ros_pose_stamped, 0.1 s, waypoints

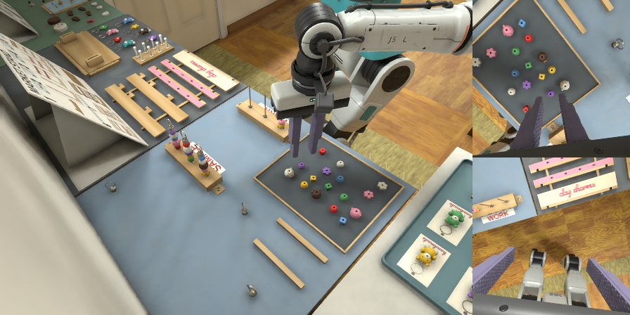R 367 69 262, 0 0 -100, 0 -100 0, 128. L 424 467 74, -1 -1 -100, 99 -13 -1, 28. Base. Camera 649 843 565, -13 -63 -77, -95 30 -8
right_pose: {position: {x: 0.3666, y: 0.0685, z: 0.2617}, orientation: {x: -1.000, y: 0.000, z: -0.001, w: 0.001}}
right_gripper: {position: 0.1280}
left_pose: {position: {x: 0.4239, y: 0.4673, z: 0.0737}, orientation: {x: -0.750, y: -0.661, z: 0.005, w: 0.001}}
left_gripper: {position: 0.0277}
base: {forward: 0.0000, left: 0.0000, turn_left: 0.000}

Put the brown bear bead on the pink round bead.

right_pose: {position: {x: 0.3668, y: 0.0687, z: 0.2615}, orientation: {x: -1.000, y: 0.000, z: -0.001, w: 0.000}}
left_pose: {position: {x: 0.4254, y: 0.5445, z: 0.0497}, orientation: {x: -0.598, y: -0.802, z: 0.001, w: 0.001}}
base: {forward: -0.0007, left: 0.0000, turn_left: 0.000}
